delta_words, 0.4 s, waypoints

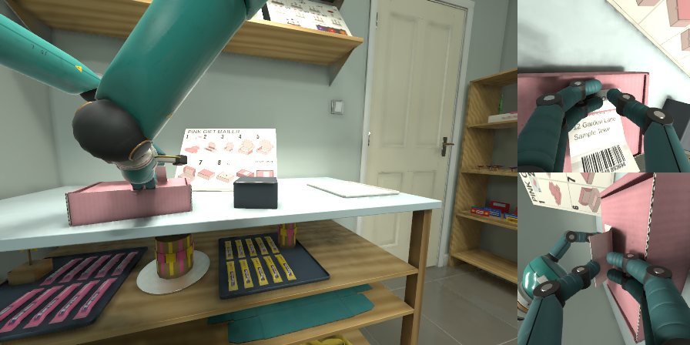R -268 40 415, -41 28 87, 10 96 -26, 7, tips 0 -13 145, 12 12 147, -12 11 146. L -311 58 512, 26 88 40, 85 -40 33, 5, tips 0 12 145, 12 -11 146, -12 -8 145. Base. Head -8 6. Camera 948, 0 11 99, 100 0 0

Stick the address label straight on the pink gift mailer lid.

R away 1 open 1t500501500i500499499m500500500 L right 1 down 11 tipaway 0 open 4t500500500i500499500m500493503 B500500500
